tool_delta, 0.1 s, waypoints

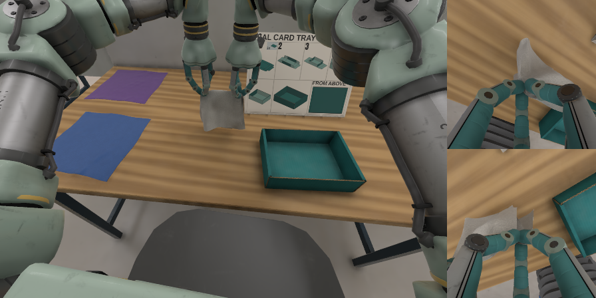R 54 298 492, 1 100 0, 42 0 -91, 1, tips 0 -9 145, 3 0 146, -12 6 145. L -67 298 503, 0 100 0, 58 0 81, 3, tips 0 13 146, 4 -1 147, -9 -5 146. Base. Head 9 49. Camera 1278, 0 75 66, 100 0 0

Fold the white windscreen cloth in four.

R487520528501500496509t500515491i477488481m521489486 L489479528500500495510t500482490i475513481m523513483 B500500500 E501500
